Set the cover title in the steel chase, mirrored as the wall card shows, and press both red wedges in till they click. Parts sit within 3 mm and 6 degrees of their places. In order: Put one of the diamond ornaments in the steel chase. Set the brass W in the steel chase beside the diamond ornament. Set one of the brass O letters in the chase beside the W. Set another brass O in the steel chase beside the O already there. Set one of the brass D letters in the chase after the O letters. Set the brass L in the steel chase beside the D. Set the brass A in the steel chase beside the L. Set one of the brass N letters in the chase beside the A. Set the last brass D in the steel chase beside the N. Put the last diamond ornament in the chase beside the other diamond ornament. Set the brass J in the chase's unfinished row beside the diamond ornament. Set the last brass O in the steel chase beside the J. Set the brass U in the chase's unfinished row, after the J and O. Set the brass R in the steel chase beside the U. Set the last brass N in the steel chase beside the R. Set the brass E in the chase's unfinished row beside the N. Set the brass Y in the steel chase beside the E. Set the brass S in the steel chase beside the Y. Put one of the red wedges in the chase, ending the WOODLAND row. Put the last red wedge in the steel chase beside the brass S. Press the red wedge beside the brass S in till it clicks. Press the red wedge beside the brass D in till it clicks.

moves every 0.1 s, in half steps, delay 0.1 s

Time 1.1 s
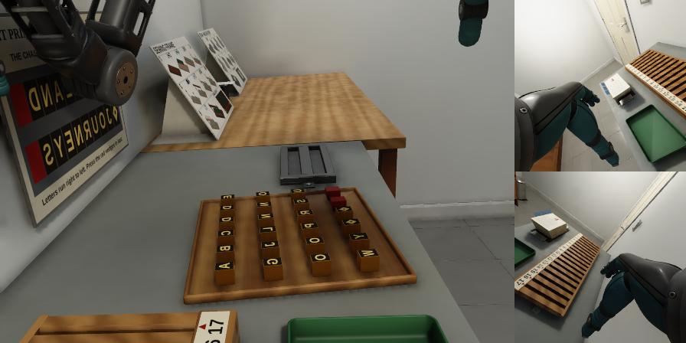C521 R436510345500600500495500400096t515488623i521606624m504606625r487607622e433518439 L543504325500600499506501600096t515512623i521394624m504394625r487393622e604501402

hold
R500498500 L500502500
R500490500e500490500 Le501494504
R500480500e500480500 Le504488509
R500470500e500470502 Le506480512
R500468500e500466502 Le505478513
R500464500e500462502 Le505474515
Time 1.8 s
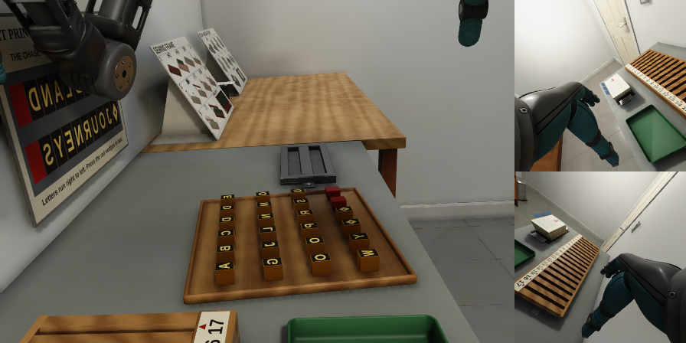C521 R436505345500600500495499400096t515488623i521606624m504606625r487607622e433513439 L543504325500600499506501600096t515512623i521394624m504394625r487393622e605498404

R500464500e502462500 Le505474515
R500466500e502464500 Le505476513
R500472500e500470500 L500500500e504480511
R500478500e500478500 Le502486509
R500488500
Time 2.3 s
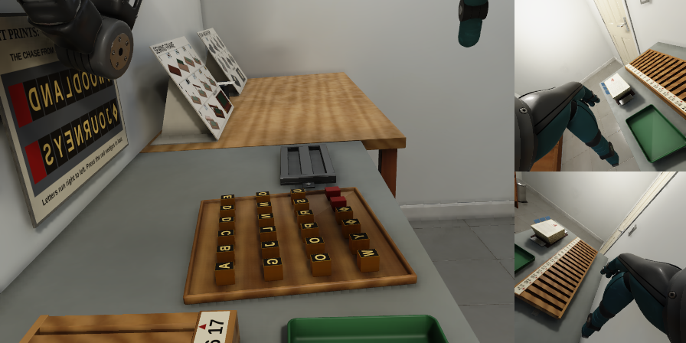C521 R436497345500600500495500400096t515488623i521606624m504606625r487607622e433505439 L542504325500600499506501600096t515512623i521394624m504394625r487393622e606493407

hold
hold
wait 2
Lm500503500
Li498500500m500520498r500513502
Li496500500m500547483r501546492
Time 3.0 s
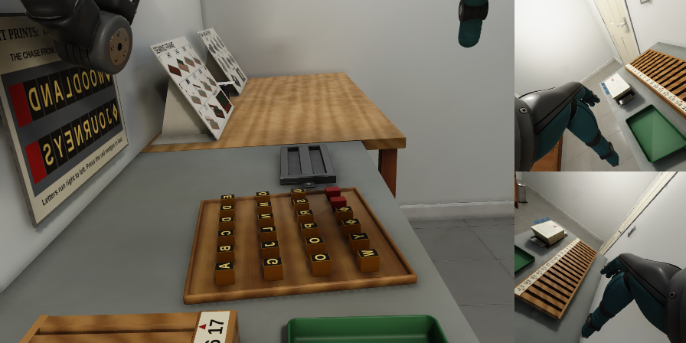C521 R436496345500600500495500400096t515488623i521606624m504606625r487607622e434505439 L542504325500600499506501600096t515512623i521394624m504396625r487393622e606492407

Li495500500m502556459r502561468
Lm502541454r502551450
Li498500500m502517466r502523457
hold
Lr500501492
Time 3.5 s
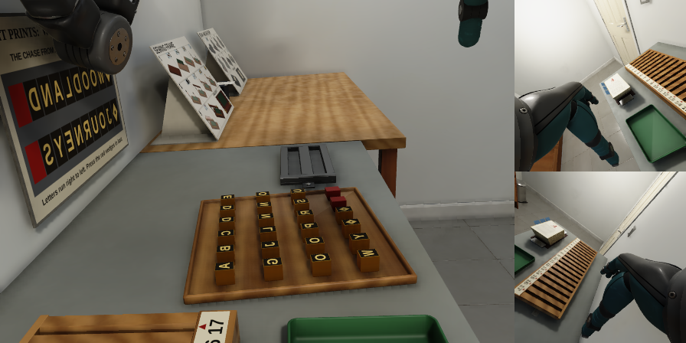C521 R436496345500600500495500400096t515488623i521606624m504606625r487607622e433505439 L542504325500600499506501600071t515512623i516396624m506456577r490460574e606492407

Lt500498501i499502501r500500494
L498504508500506500500t500488501i499511501
L496512516500516500500i500512501r500499497
L494524527500528500500t500487501i500512500
L490532537500536500500i500511500
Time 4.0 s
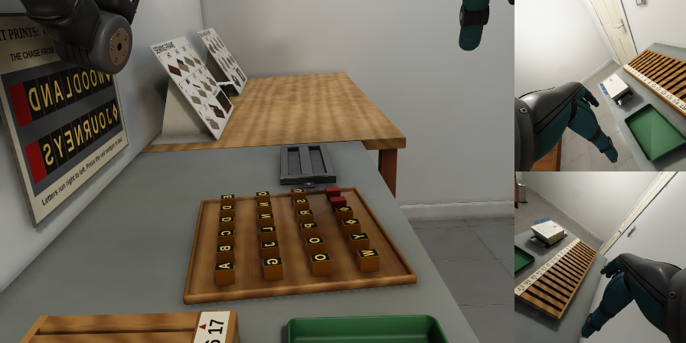C521 R436496345500600500495500400096t515488623i521606624m504606625r487607622e433505439 L542506327500600499513501599055t515501626i515406625m506457575r490460566e609493409

L488538544500540500500t500495498i500513500
L487542548500540500500t500491499i500513500
L487544550502540500500t500489500i500512500
L485544550502542500500t500488500i500505500
L485544550502542502500t500498500i500501500
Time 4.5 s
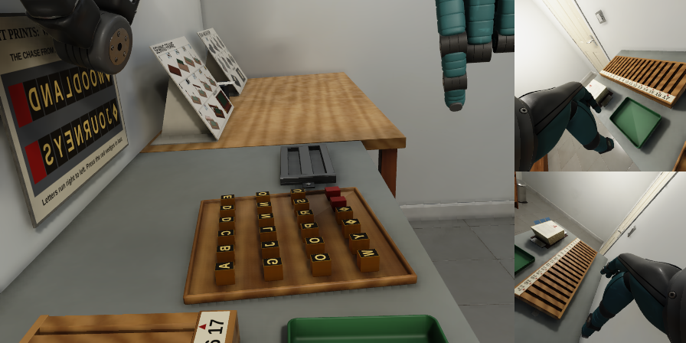C521 R436496345500600500495500400096t515488623i521606624m504606625r487607622e433505439 L539516339500600500545500589033t515488624i515424625m506457575r490460566e617496417

L487544550500542502500t501486498i502515497m500500498r500500498
L487544550500540500500t500497500i500502500m500499500r501500500
L487544550500540500500t500496500
L487544548502540500500m500500501r500500501
L487544550502542500500
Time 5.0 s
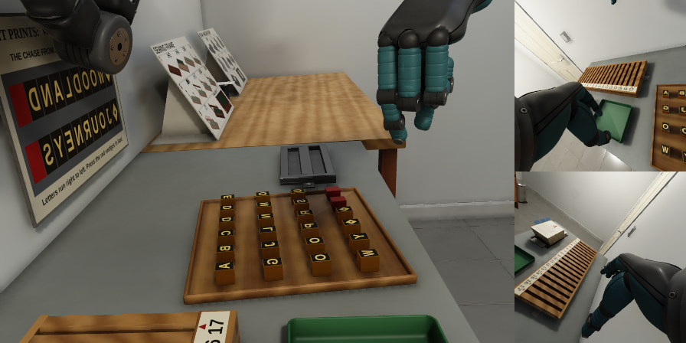C521 R436496345500600500495500400096t515488623i521606624m504606625r487607622e433505439 L535527351500600499574500567023t515480624i515428625m506456574r491460566e623497423

L485544550500542500500
L485544550500540502500
L485544550502540500500
L487544550502540500500
L485540546500542500500
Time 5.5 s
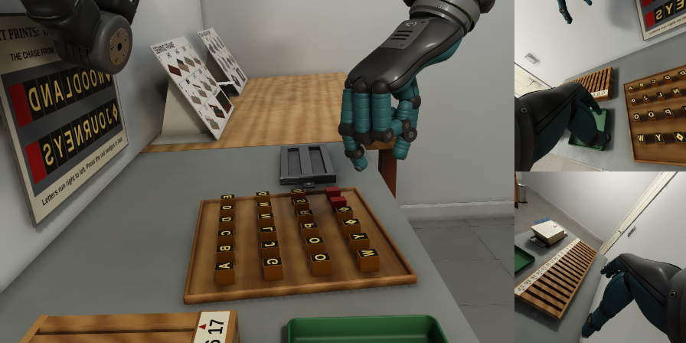C521 R436496345500600500495500400096t515488623i521606624m504606625r487607622e433505439 L531538364500600500593500537023t515480624i515427625m506457574r490460566e626496425

L488538542500540500500
L491526531500536500500
L493518521502530500500
L497510512502520500500
L499504506
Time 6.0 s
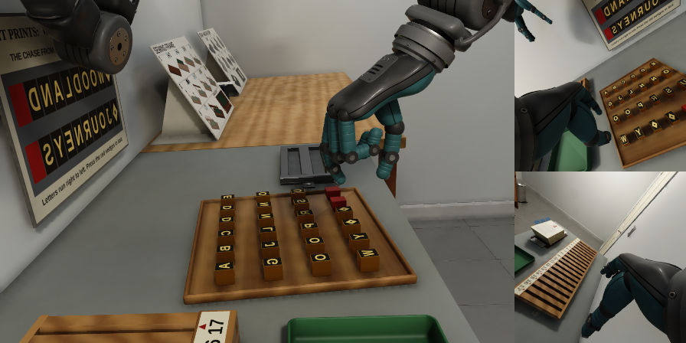C521 R436496345500600500495500400096t515488623i521606624m504606625r487607622e433505439 L529545372500600500600500507023t515480624i515427625m506457574r490460566e625496424

hold
L500500500
hold
L500502502
L501512513
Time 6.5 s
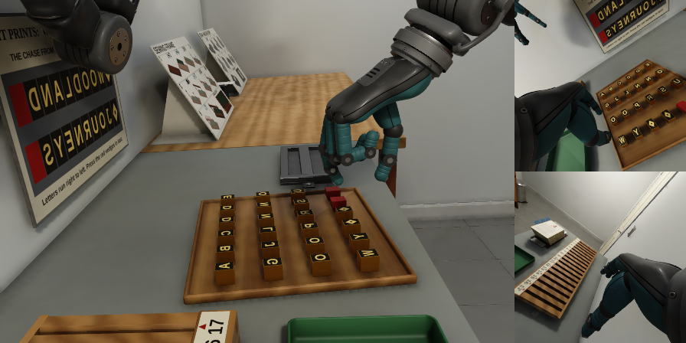C521 R436496345500600500495500400096t515488623i521606624m504606625r487607622e433505439 L529546373500600500600500505023t515480624i515427625m506457574r490460566e625496424

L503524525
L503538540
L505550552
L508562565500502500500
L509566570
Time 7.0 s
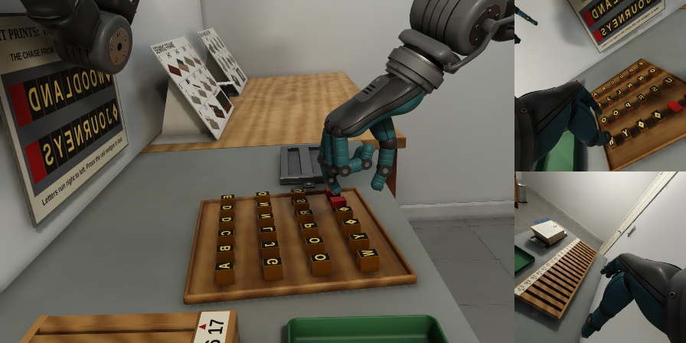C521 R436496345500600500495500400096t515488623i521606624m504606625r487607622e433505439 L530554381500600501600500505023t515480624i515427625m506457574r490460566e628498431

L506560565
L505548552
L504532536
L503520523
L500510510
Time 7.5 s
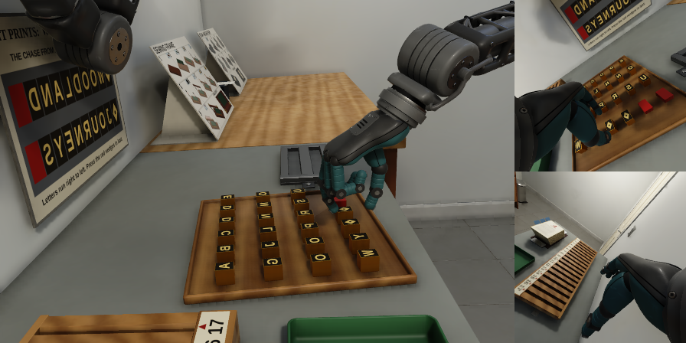C521 R436496345500600500495500400096t515488623i521606624m504606625r487607622e433505439 L531566394500600500600500505023t515480624i515427625m506457574r490460566e630499439

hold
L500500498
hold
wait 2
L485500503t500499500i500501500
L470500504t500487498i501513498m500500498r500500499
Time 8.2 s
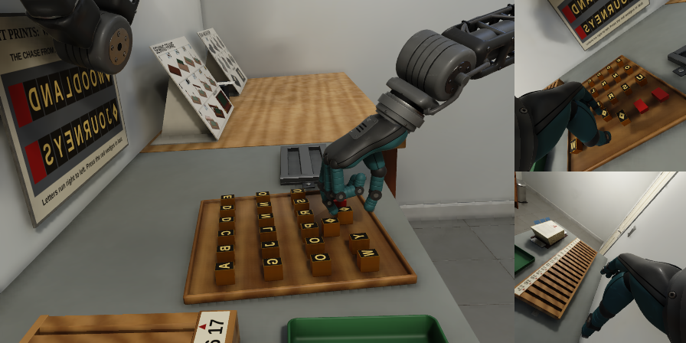C521 R436496345500600500495500400096t515488623i521606624m504606625r487607622e433505439 L531567395500600500600500505023t515480624i515427625m506457574r490460566e630500439

L460502505t500497500i500503500m500499500r500501500
L462502506500504500500t501482496i502517496m500500499r500500499
L476500505500522500500t499504501i499495501m500500501r500500501
L489500502500546500500i499495501
L501498496498576500500
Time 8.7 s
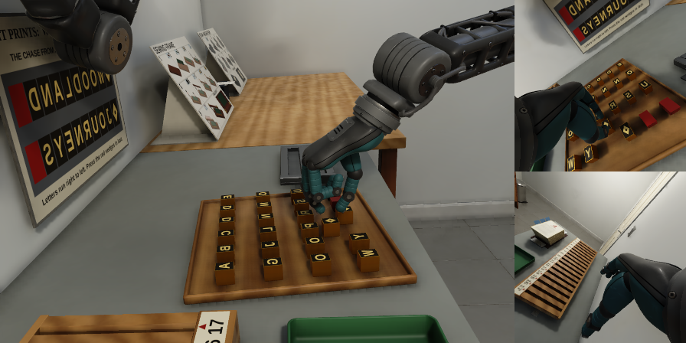C521 R436496345500600500495500400096t515488623i521606624m504606625r487607622e433505439 L523567396500600500600500495008t515470623i516436624m506457574r490460566e624502434

L500500498500598502500t500504501
L498498500502610502500
L498498500502614500500
L498498502502614500500
L498498500500610500500
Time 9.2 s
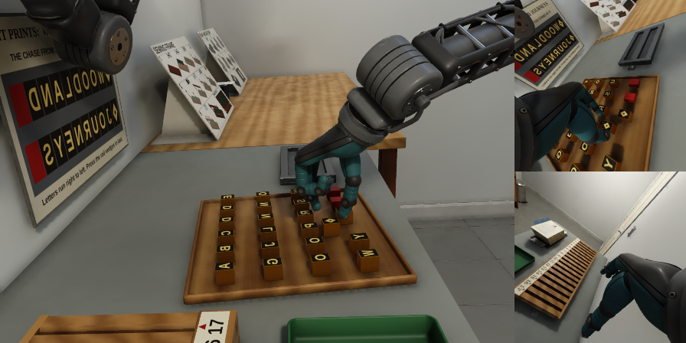C521 R436496345500600500495500400096t515488623i521606624m504606625r487607622e433505439 L523567396500600500561500421018t515477625i515430625m506457574r490460566e609497414

L500500500500592500500
L500500500500570500500
L502500500500538498500
L500500500500514498500
hold
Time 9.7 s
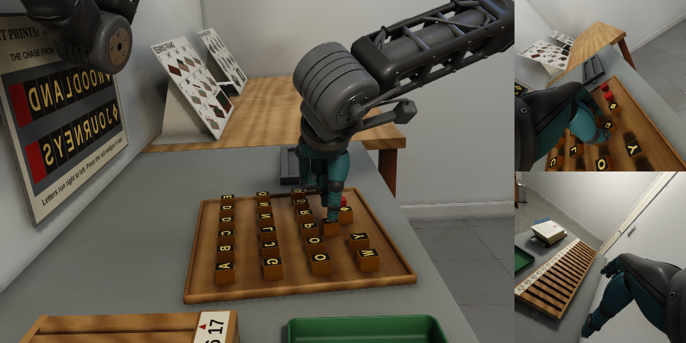C521 R436496345500600500495500400096t515488623i521606624m504606625r487607622e433505439 L523567396500600500505500400018t515477625i515430625m506457574r490460566e597494406

hold
hold
L502514502t500493500i500505500
L503528505
L503534505i500506500
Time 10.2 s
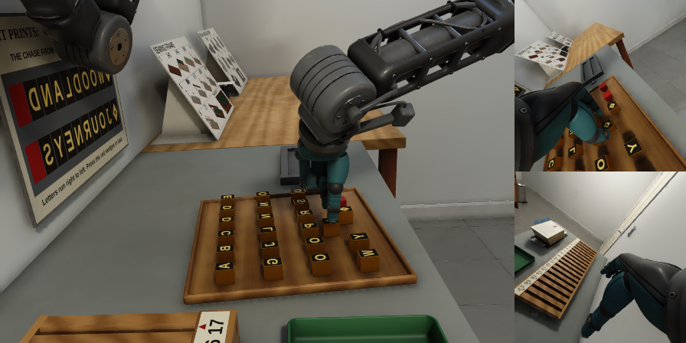C521 R436496345500600500495500400096t515488623i521606624m504606625r487607622e433505439 L524570397500600500505500400012t515472625i515433626m506457574r490460566e597495407

L500526502t500495500i500506500
Lt500500499i500506500
L500504500t500501500i500506500
Lt500498499i500502499
Lt501491498i501505498m500500499r500500499
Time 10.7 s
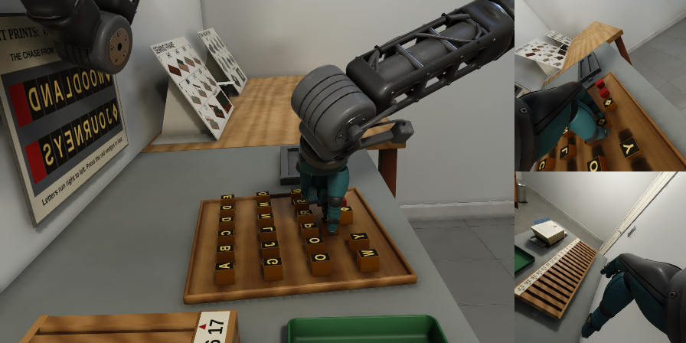C521 R436496345500600500495500400096t515488623i521606624m504606625r487607622e433505439 L524573397500600500505500400008t515471624i515440626m506457574r490460566e596496408

Lt501486497i501508497m500500497r500500497
Lt501485496i502512496
Lt501487496m500500497r500500497
Lm500500497r500500497
L500496502m500500497
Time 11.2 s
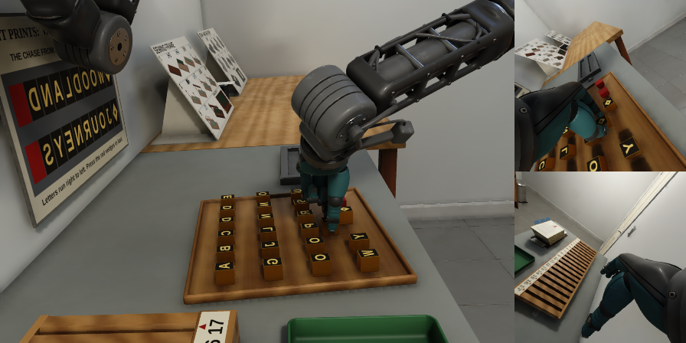C521 R436496345500600500495500400096t515488623i521606624m504606625r487607622e433505439 L524573397500600500505500400004t515467624i516439625m506456571r490460563e596496408

L499494506i502513496m500500497r500500497
L499494512
L500500516m500500497r500499497
L501504515
L500506508
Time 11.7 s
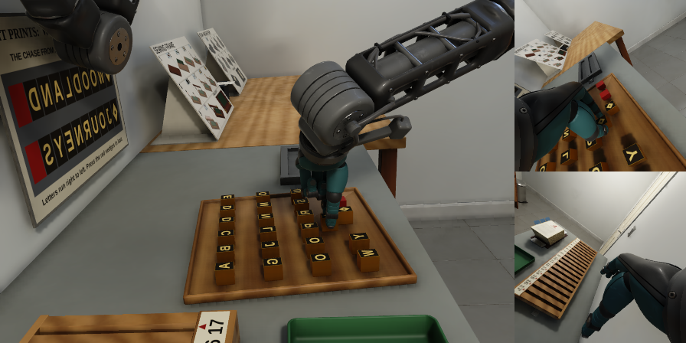C521 R436496345500600500495500400096t515488623i521606624m504606625r487607622e433505439 L524573400500600500505500400005t515467624i516439625m506456566r490459558e597496409

Lm500500497r500499498
hold
hold
Lt501494498i501506498m500499500
L498498500t500501500i500501500m500500502r500501501
Lt500502500i500498500
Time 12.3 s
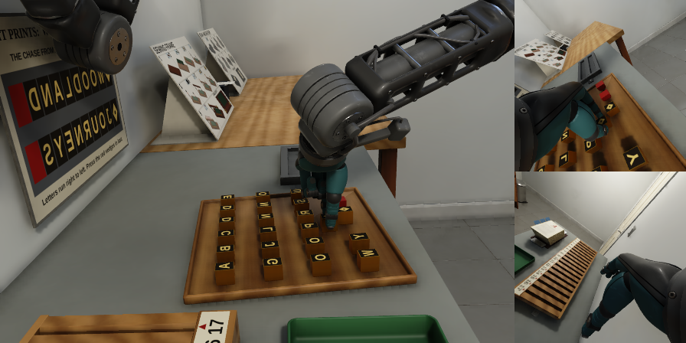C521 R436496345500600500495500400096t515488623i521606624m504606625r487607622e433505439 L524573400500600500505500400006t515468624i515439625m507456564r490458557e597496409

L500496500t500504500i500496500
L502488500t500510500i500489500m500500502r500500503
L500478498t500511500i499489500m500499504r500501505
L497472495t500507500m500500504r500501506
L494472492500496500500i500497500m500500506r500501505
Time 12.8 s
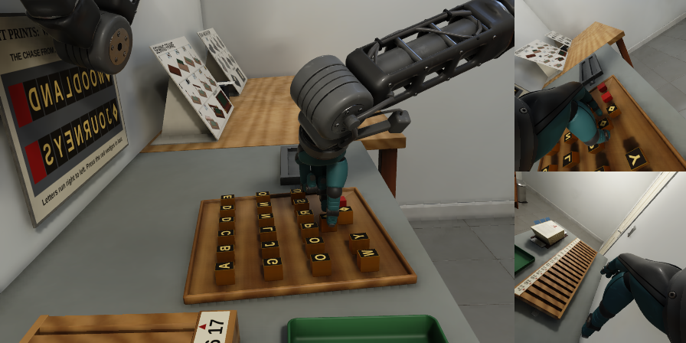C521 R436496345500600500495500400096t515488623i521606624m504606625r487607622e433505439 L523570400500600500505500400023t515479624i515427626m507456569r490460562e598496408

L495482495500478500500r500500504
L498492498500456500500m500501504
L502502500500424500500
L502502500500402500500
L502502500500388500500
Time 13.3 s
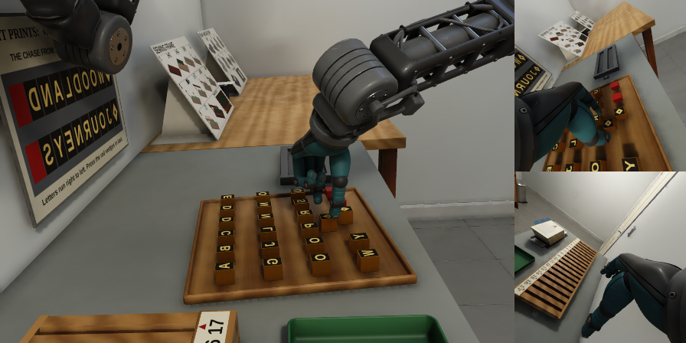C521 R436496345500600500495500400096t515488623i521606624m504606625r487607622e434505439 L523567399500600500550500413023t515479624i515427626m507457574r490460566e608498415

L502500500500386500500
L500500500500386500500
L500500500498390500500
L500500502498408502500
L500500502498432502500
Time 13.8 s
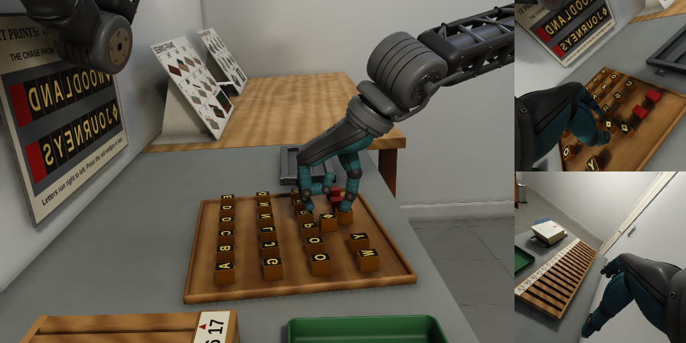C521 R436496345500600500495500400096t515488623i521606624m504606625r487607622e433505439 L523567399500600500599500488023t515479624i515427626m507457574r490460566e624502434

L500500500500462502500
hold
hold
hold
hold
L499516504t500496501i499506500
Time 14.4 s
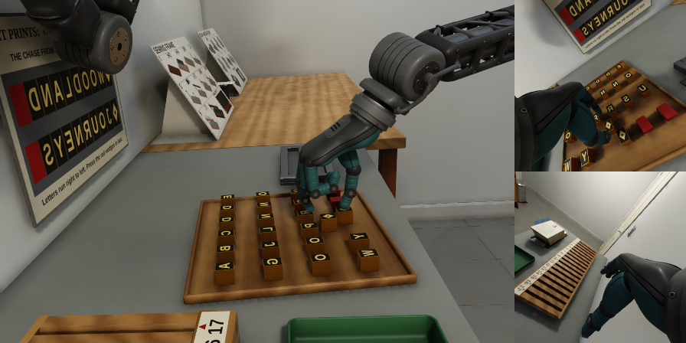C521 R436496345500600500495500400096t515488623i521606624m504606625r487607622e434505439 L523567399499600500600501505023t515479624i515427626m507457574r490460566e625503439

L499530506
L499534506t500495500i500506500
L500526502t500494500i500507500
L500514500t500494500i501507500
Lt500495500i501507500
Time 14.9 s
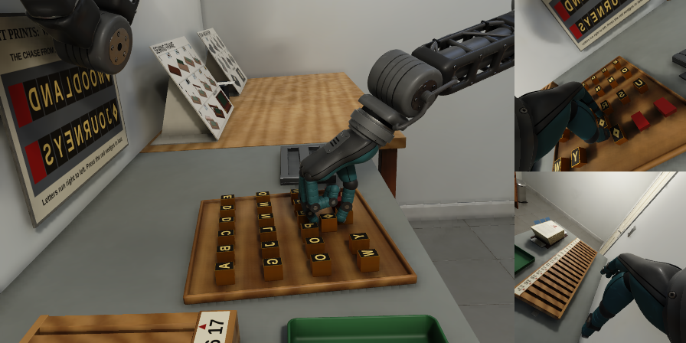C521 R436496345500600500495500400096t515488623i521606624m504606625r487607622e433505439 L523573400499600500600501505011t515473625i515436626m507457574r490460566e624504440

Lt500498499i500503499
Lt501490497i502511497m500500499r500500499
Lt502482494i503518493m500500497r500500497
Lt502476492i504523491
Lm500500497r500500497
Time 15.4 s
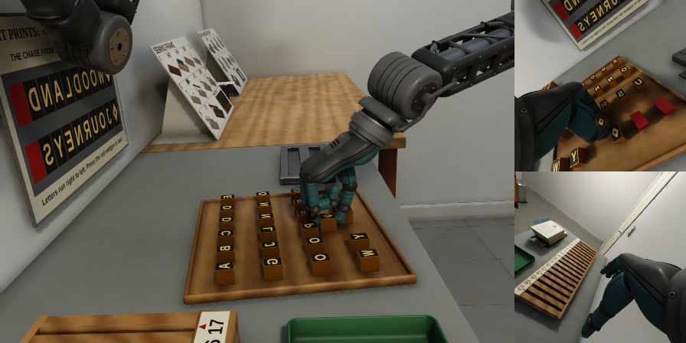C521 R436496345500600500495500400096t515488623i521606624m504606625r487607622e433505439 L523573400499600500600501505009t515471624i516438625m507457572r490460564e624504440

L498498500m500500497r500500497
L498486500t503477492m500500497
L500472502m500500497r500500497
L500460516
L499456539500502498500m500500497r500499497
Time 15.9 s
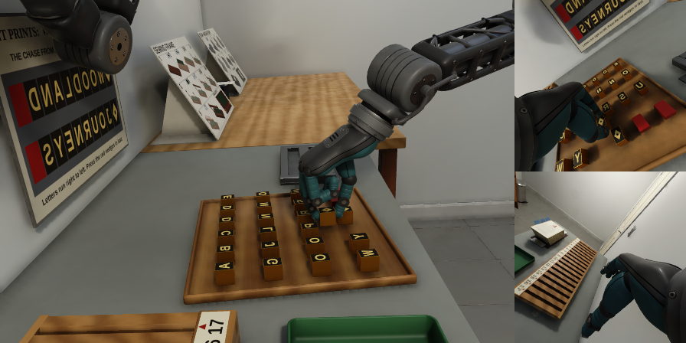C521 R436496345500600500495500400096t515488623i521606624m504606625r487607622e433505439 L523569401499600500600501505009t515471624i515438625m507457568r490460559e625503440

L497470577
L495488603500504500500i504523491m500500497r500499498
L495500620500504500500
L493500620500504500500m500499498r500499499
L493498620500504500500
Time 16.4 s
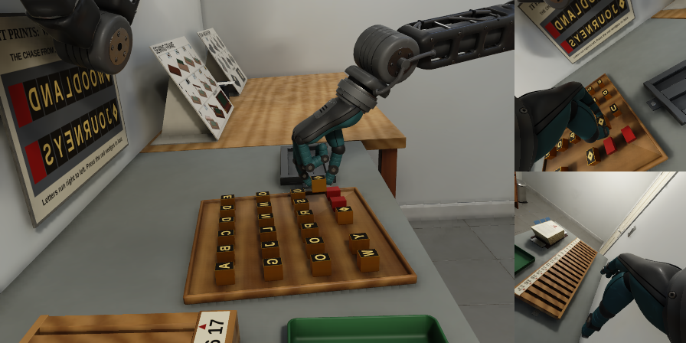C521 R436496345500600500495500400096t515488623i521606624m504606625r487607622e433505439 L522565425500600500600500502009t515471624i515438625m507456564r490458557e630503452

L493500621500504500500
L495500620500504500500m500499499r500499499
L493500620500504500500
L495500620500504500500
L495500620500504500500
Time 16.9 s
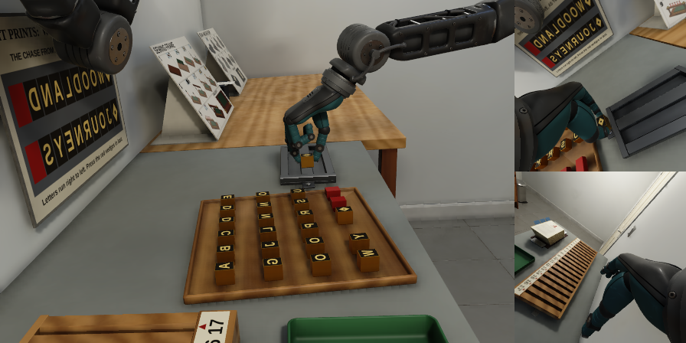C521 R436496345500600500495500400096t515488623i521606624m504606625r487607622e433505439 L520565455500600500600500499009t515471624i515438625m507455563r490457556e631501469

L495498620502504500500
L493498620500504500500
L493500620500504500500
L494500618500504500500
L497500602
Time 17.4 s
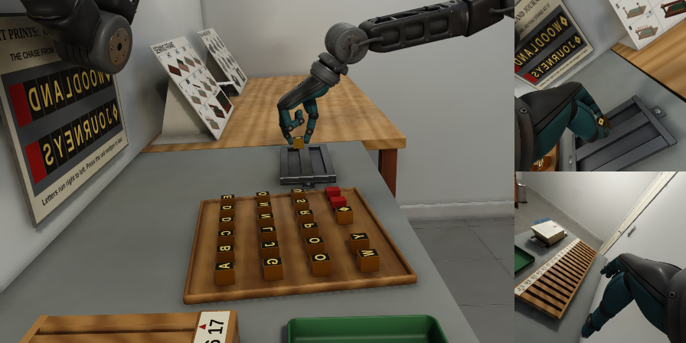C521 R436496345500600500495500400096t515488623i521606624m504606625r487607622e433505439 L519565484500600500600500496010t515471624i515438625m507455563r490457556e631497487

L497498584
L497502557
L498504534
L498504516
hold
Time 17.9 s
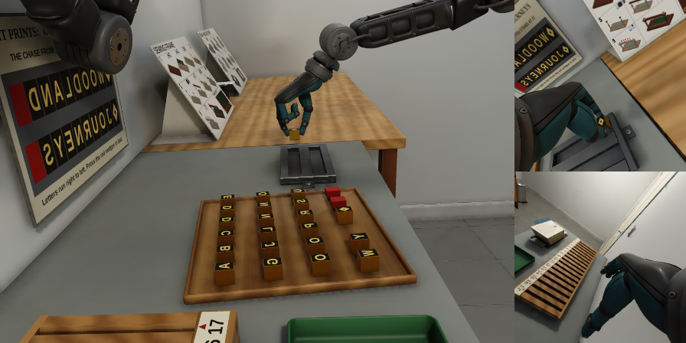C521 R436496345500600500495500400096t515488623i521606624m504606625r487607622e433505439 L518566498500600500600500495010t515471624i515438625m507455563r490457556e630494495

L500500500
hold
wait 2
L498506489
L494512482
L492516480
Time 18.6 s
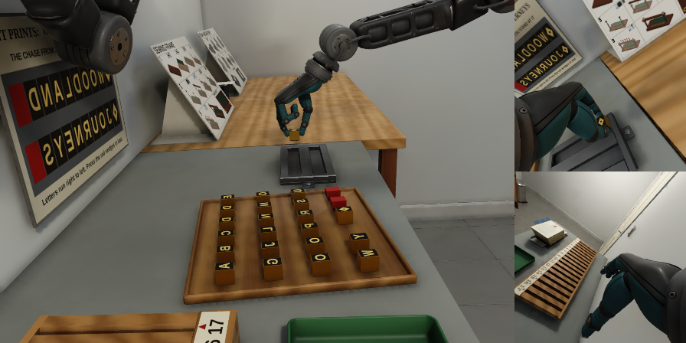C521 R436496345500600500495500400096t515488623i521606624m504606625r487607622e433505439 L518567496500600500600500495010t515471624i515438625m507455563r490457556e629495494

L494516488
L499512494
hold
L500500500
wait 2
L500500502
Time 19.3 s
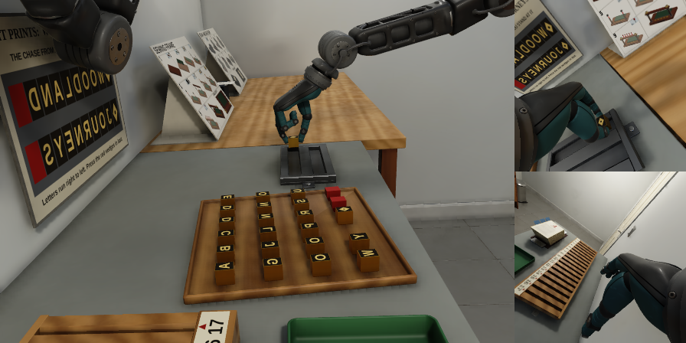C521 R436496345500600500495500400096t515488623i521606624m504606625r487607622e433505439 L517569495500600500600500495010t515471624i515438625m507455563r490457556e628496493

L499504506
L498508508
L499510506
L500510502
L502512502
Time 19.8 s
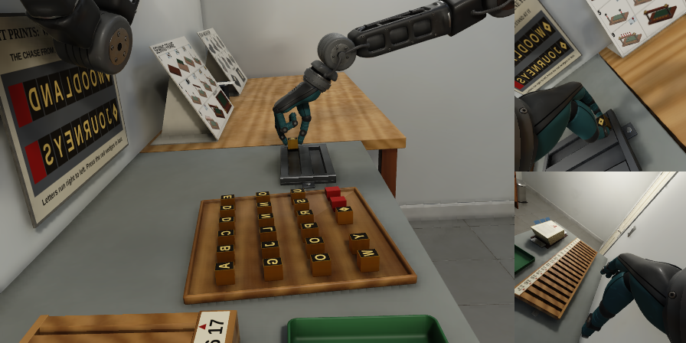C521 R436496345500600500495500400096t515488623i521606624m504606625r487607622e433505439 L517571496500600500600500495010t515471624i515438625m507455563r490457556e627496493

L502512502
L502508502
L500504500
hold
L502502500500502498500
hold
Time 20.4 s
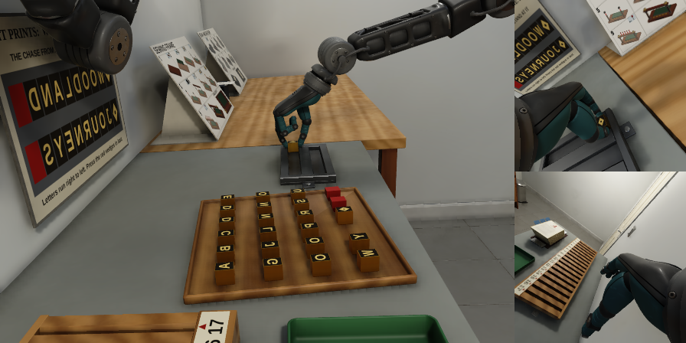C521 R436496345500600500495500400096t515488623i521606624m504606625r487607622e433505439 L517573496500600500600500495010t515471624i515438625m507455563r490457556e627497493

hold
L502502502500500500500t502479493i504521492
Lt501491497i502510497
L502500502t500501500i500499500
L502498502t500503500i499497500
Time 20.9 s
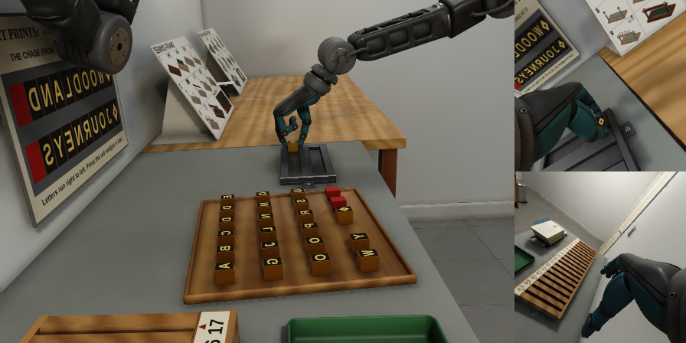C521 R436496345500600500495500400096t515488623i521606624m504606625r487607622e433505439 L517572496500600500600500495010t515472624i516438626m507455563r490457556e627497493

L502490500t500504500i499496500
L500478498t500509500i499490500m500500502r500501503
L500466492t500507500i500491499m499501506r500502506
L501464480t500504500i500494500r500503507
L504476448m499500506r500502506
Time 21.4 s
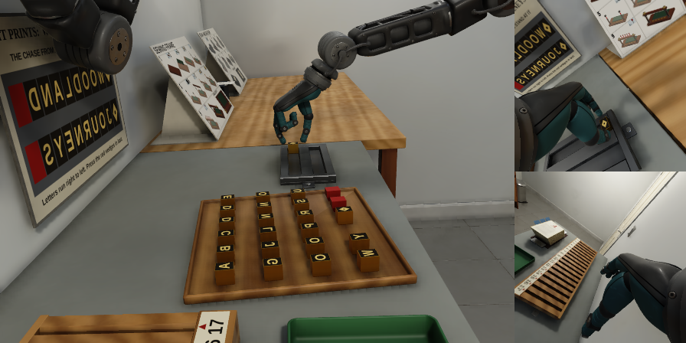C521 R436496345500600500495500400096t515488623i521606624m504606625r487607622e433505439 L517568495500600500600500495024t515480624i515427625m506456566r490459560e629496493

L509490414m500500506r500501504
L512500392500498500500r500500503
L513500386500496500500m500501504
L511500388
L512500386500496500500
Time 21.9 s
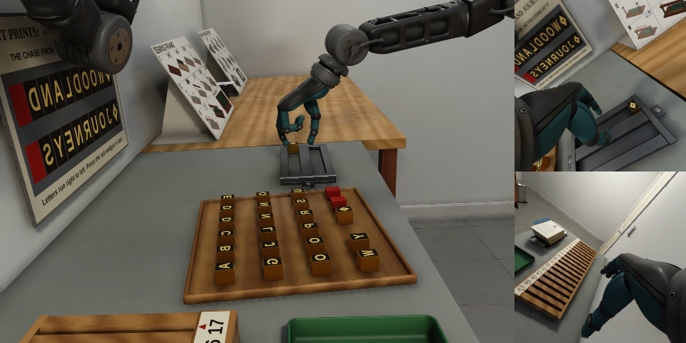C521 R436496345500600500495500400096t515488623i521606624m504606625r487607622e433505439 L520565473500600500600500496024t515480624i515426626m506456574r490460566e632500478

L513502388
L513502388500496500500
L513502386
L512500386500496500500
L513500386
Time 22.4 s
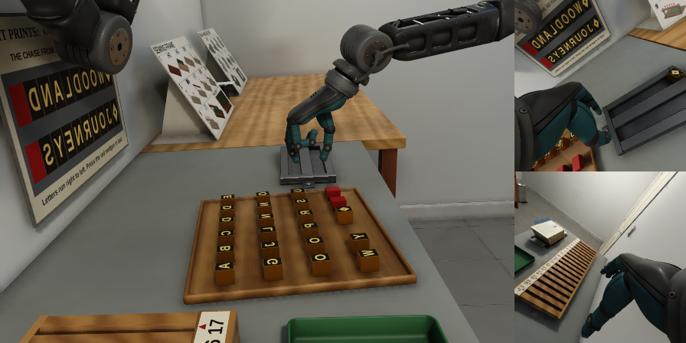C521 R436496345500600500495500400096t515488623i521606624m504606625r487607622e433505439 L523566445500600500600500499024t515480624i515426626m506457574r490460566e633501461

L513500388500496500500
L513502388
L511500388500496500500
L511500388
L513500388500496500500
